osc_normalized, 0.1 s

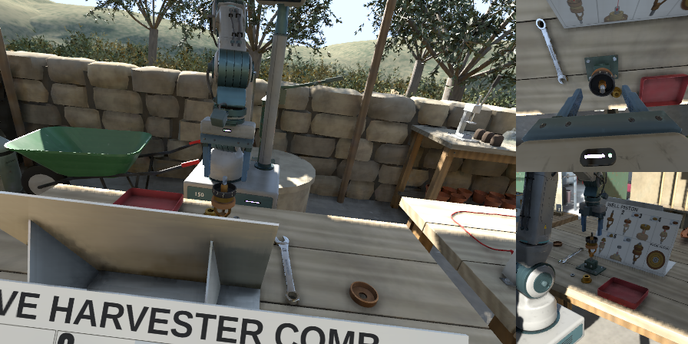R 468 81 193, 0 0 -100, 5 -100 0, 74. Base. Camera 1022 183 442, -92 -5 -39, -10 99 10

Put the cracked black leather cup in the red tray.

[0.000, 0.000, -0.043, 0.000, 0.000, 0.000, -0.35, 0.000, 0.000, 0.000]
